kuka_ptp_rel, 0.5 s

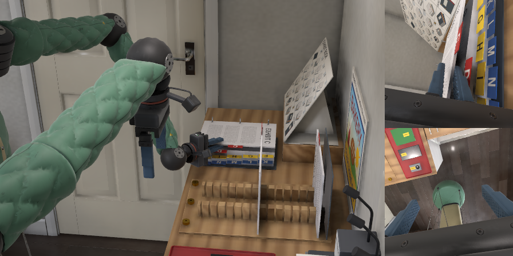R joints 98 48 -82 122 -79 98 -104, 625 -145 488, 0 0 -100, 0 -100 0, 110. L joints 69 70 -120 105 -17 -91 50, 668 661 84, 66 75 -10, 0 -14 -99, 16. Torso joints 816. Base. Camera 869 -1155 1081, -14 88 -46, 99 15 -2

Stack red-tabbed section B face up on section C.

R: PTP_REL {A1 -0.01, A2 -0.07, A3 -0.02, A4 -0.08, A5 -0.02, A6 0.01, A7 -0.02}
L: PTP_REL {A1 0.40, A2 6.40, A3 3.97, A4 11.12, A5 6.69, A6 6.07, A7 4.42}
L: GRIP(15.5)
